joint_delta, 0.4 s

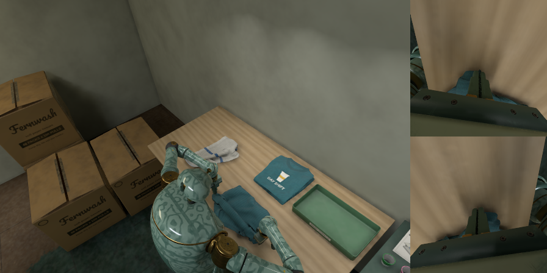R joints 76 59 -89 132 102 -93 11, 341 -199 23, -9 14 -99, -100 -1 9, 2. L joints 88 65 -102 132 102 -84 2, 338 235 22, -9 -13 -99, 100 0 -9, 2. Torso joints 269. Base. Camera -110 -650 1428, 34 66 -67, 81 -57 -14

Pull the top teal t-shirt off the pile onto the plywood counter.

R500504497514485495515528 L503500496512483486523528 B500500500
